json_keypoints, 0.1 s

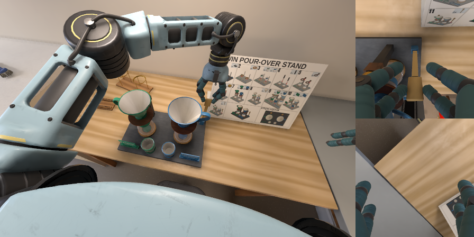R 301 -441 1021, 0 0 -100, 63 78 0, 112, tips 19 -66 131, 19 66 132, -19 66 132, -19 -66 131. L 475 -40 975, -17 0 -99, -1 -100 1, 30, tips 18 23 131, 19 -23 132, -19 -18 132, -19 19 132. Base. Head 12 57. Camera 121 12 1341, 53 11 -84, 20 -98 0
{"right": {"points": [301.5, -441.3, 1140.8, 259.6, -492.2, 1020.8, 342.7, -390.1, 1020.7], "thumb": [18.8, -66.4, 130.6], "index": [18.6, 65.9, 131.5], "middle": [-18.6, 66.1, 131.5], "ring": [-18.6, -65.8, 130.9]}, "left": {"points": [494.7, -40.0, 1093.6, 474.3, -65.2, 975.4, 475.0, -15.6, 975.1], "thumb": [18.5, 22.7, 130.8], "index": [18.6, -23.1, 131.6], "middle": [-18.6, -18.3, 132.0], "ring": [-18.6, 19.4, 131.8]}, "base": [0.0, 0.0, 0.000], "head": [0.202, 1.001]}

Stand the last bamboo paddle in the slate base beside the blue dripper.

{"right": {"points": [301.5, -441.2, 1140.7, 259.8, -492.0, 1020.8, 342.6, -390.2, 1020.7], "index": [18.6, 65.2, 131.7], "middle": [-18.6, 65.3, 131.6], "ring": [-18.6, -65.9, 130.8]}, "left": {"points": [491.4, -39.0, 1093.0, 471.0, -64.2, 974.8, 471.6, -14.6, 974.5], "middle": [-18.6, -16.0, 131.5], "ring": [-18.6, 17.5, 130.8]}, "base": [0.0, -0.1, 0.000]}
